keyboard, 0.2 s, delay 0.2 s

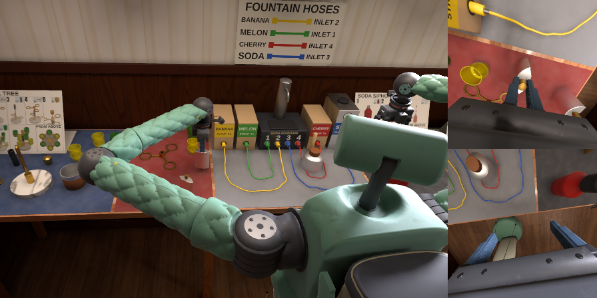R 665 683 1017, 0 100 0, 98 0 17, 110. L -50 891 1150, 0 100 0, 10 0 -99, 16. Base. Camera 1020, 3 61 79, 100 -5 0

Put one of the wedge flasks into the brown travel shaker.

L> a6 r53 s1 x16
